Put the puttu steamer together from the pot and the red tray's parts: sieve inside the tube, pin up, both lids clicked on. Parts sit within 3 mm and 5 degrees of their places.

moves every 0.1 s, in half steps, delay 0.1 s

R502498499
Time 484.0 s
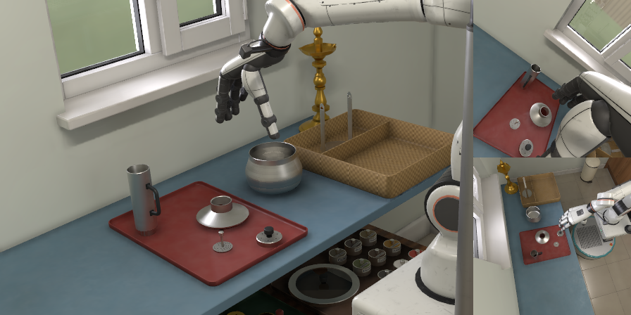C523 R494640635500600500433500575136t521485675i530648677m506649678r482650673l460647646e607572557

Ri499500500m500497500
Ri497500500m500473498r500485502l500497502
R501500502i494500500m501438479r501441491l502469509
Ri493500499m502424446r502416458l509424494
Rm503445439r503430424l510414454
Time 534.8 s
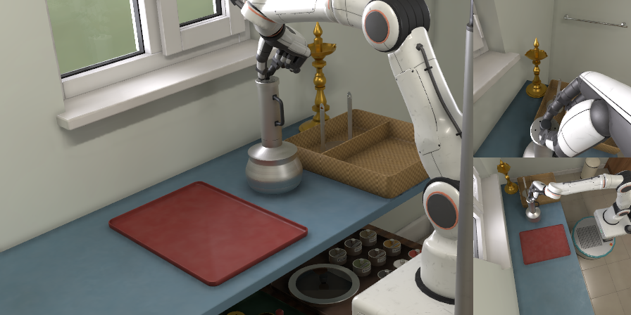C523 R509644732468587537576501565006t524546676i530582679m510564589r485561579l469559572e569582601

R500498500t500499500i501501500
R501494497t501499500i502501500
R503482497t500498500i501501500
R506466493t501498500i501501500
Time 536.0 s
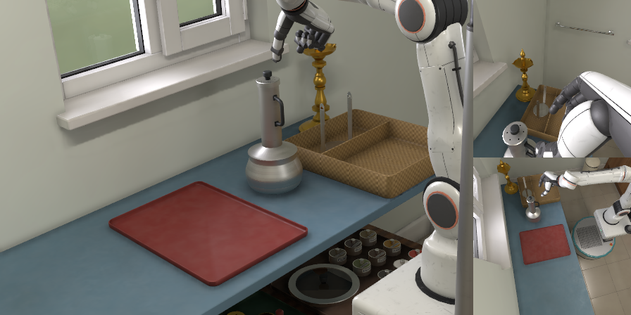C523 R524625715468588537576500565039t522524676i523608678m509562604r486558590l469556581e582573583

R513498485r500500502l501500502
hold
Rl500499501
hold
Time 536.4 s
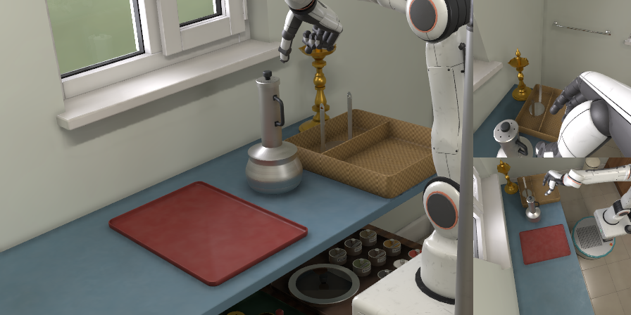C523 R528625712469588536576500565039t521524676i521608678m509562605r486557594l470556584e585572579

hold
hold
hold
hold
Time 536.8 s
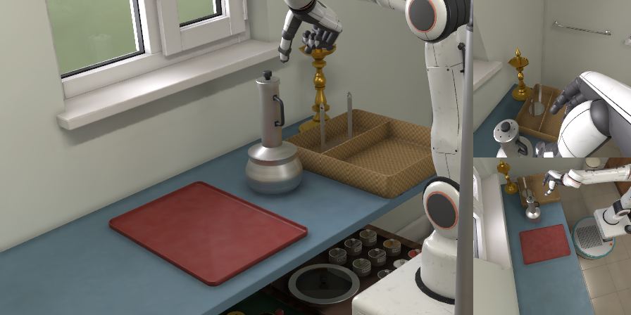C523 R527625712469588536576500565039t521524676i521608678m509562605r486557594l469555584e585572579

hold
hold
hold
hold
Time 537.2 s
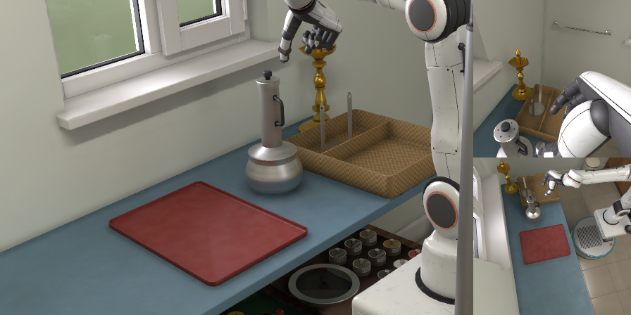C523 R527625712469588536576500565039t521524676i521608678m509562605r486557594l469555584e585572579

done
